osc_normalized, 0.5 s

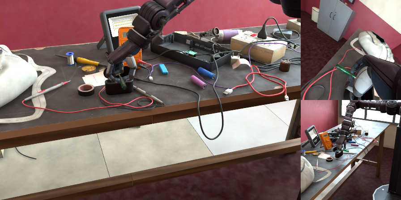R 385 -417 50, 0 13 -99, 100 -9 -1, 0, tips 14 31 89, 15 49 91, 5 37 53, -8 35 47, -18 36 43. Camera 561 382 487, -27 -81 -52, -95 30 2

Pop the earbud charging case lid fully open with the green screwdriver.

[0.004, 0.205, 0.056, 0.000, 0.000, 0.000, 1.00, 0.004, 0.000, 0.006, 0.001, -0.004, -0.007, 0.000, 0.000, 0.000, -0.006, 0.008, -0.003, 0.000, 0.000, 0.000]
